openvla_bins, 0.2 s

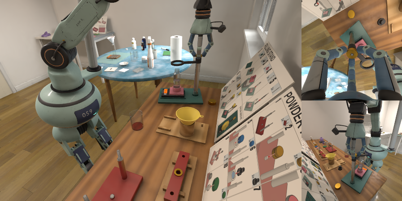R 219 -209 760, 6 85 52, -97 17 -17, 29, tips 0 -22 146, 20 12 146, -20 11 146. Base. Camera 463, -6 -85 -53

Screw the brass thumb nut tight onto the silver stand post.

128 128 128 128 128 128 60 128 127 128 129 129 128 127 128 128 128 128 128
